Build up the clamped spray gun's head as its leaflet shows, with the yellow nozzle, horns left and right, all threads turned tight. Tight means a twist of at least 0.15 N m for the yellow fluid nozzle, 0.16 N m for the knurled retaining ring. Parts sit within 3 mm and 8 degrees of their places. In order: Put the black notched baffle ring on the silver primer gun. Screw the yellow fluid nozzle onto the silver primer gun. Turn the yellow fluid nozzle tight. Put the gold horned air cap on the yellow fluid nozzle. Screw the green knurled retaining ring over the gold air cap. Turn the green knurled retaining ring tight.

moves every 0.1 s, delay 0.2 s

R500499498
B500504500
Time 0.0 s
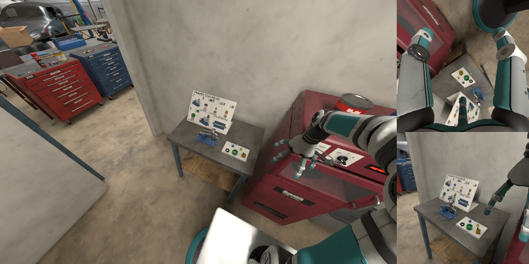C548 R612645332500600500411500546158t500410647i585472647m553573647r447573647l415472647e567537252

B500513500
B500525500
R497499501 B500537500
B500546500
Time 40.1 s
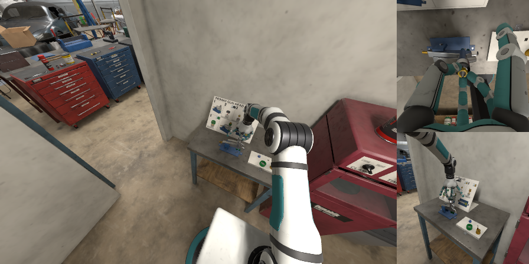C548 R577687400500600500513500401018t500482647i592470644m509514647r490513648l408470644e565579308

R501499499500448500500t500494499i507498496m505505499r496506499l493498496
R501499499500447500500t500495500i512496492m504504500l488496493
R501499498500447500500i513496492r498504499l485495489
R500499498500447500500i512496491l487495490
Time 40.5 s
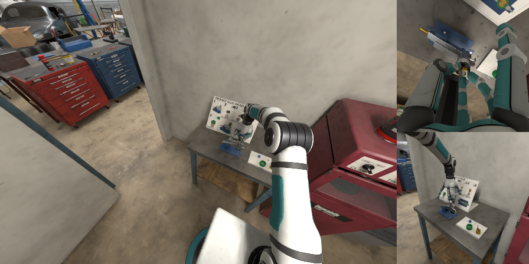C548 R577687400500600500567500426023t500480647i592470644m511516647r489515647l407470644e565579308

R500498498500447500500i511497491
R500499499500447500500i505499495l493498494
R501499499500447500500i503499497l496499496
R501499499500447500500
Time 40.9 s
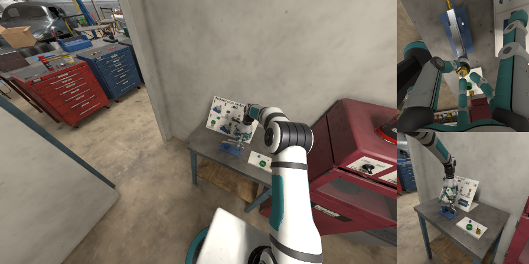C548 R577687399501600500600499506030t500477647i607465635m513519647r487519646l391464632e565579308

R501498498500447500500
R500498498500446500500
R500499498500446500500i505499496
R500499499500447500500
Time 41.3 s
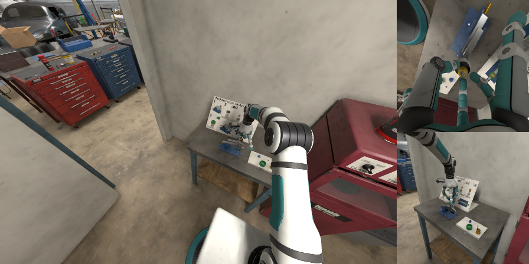C548 R577687400501600500572499569030t500476647i605466636m514519647r487519646l388464629e565579308

R500499499500447500500i504499496
R501498498500447500500i504499496
R501499498500447500500i504498496
R500499499500447500500
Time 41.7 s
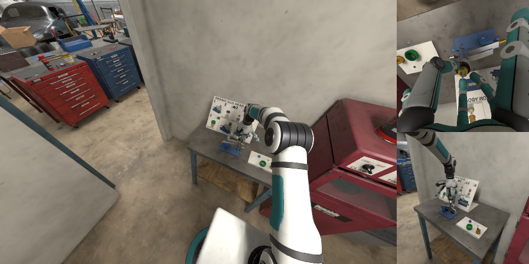C548 R577687400500600500491500600030t500476647i609465633m514519647r487519646l388464629e565579308

R500499499500447500500i502499498
R500498498500447499500
R500499498500447499500
R500499498500447500500
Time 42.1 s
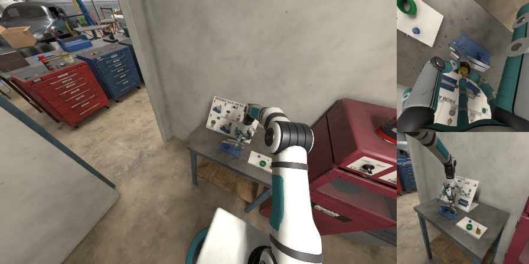C548 R577687400500600500429500570030t500476647i613463629m514519647r487519646l388464629e565579308

R501499499500447500500
R501498499500447500500
R500499498500447500500
R500499498500447500500
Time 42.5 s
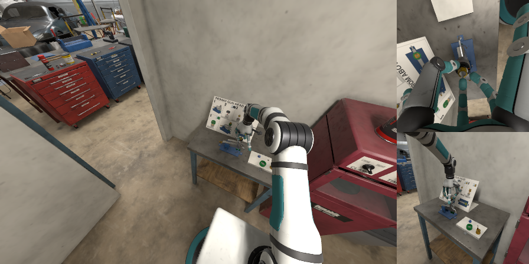C548 R577687400500600500400500498030t500476647i613463629m514519647r487519646l388464629e565579308

R500499498500447500500
R501499498500449500500t500503499m499498500r501499500
R501499498500461500500t500506499m497496500r503496500
R501499499501476500500
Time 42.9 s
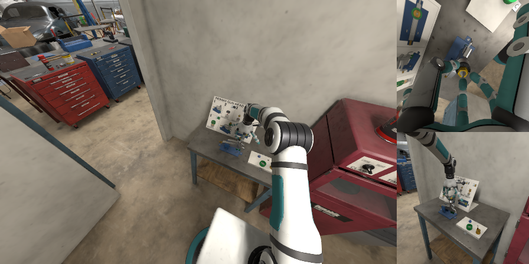C548 R577687400500600500431500427030t500476647i613463629m514519647r487519646l388464629e565579308

R500498499501489500500t500505500m497496500r503496500
R500498498500496500500t500504500m497496500r503496500
Rt500504500m497496500r503496500
Rt500499500m497495500r503496500
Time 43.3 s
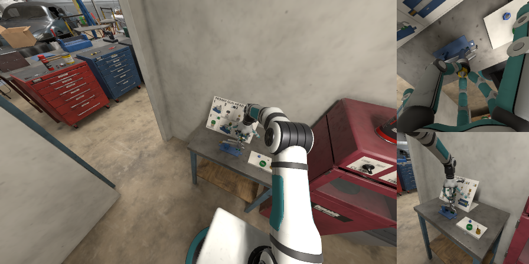C548 R577687400500600500466500406021t500482646i613463629m511515647r489515647l388464629e565579308

R501499499500502500500t500502499m499498499r501498499
R501499499500508500500t500505497i498501502m497496497r503496497l501500502
R501500499500517500500t500509495i495502505m495495495r504494495l504501503
R501499499501533500500t500508496i494502505l506502505
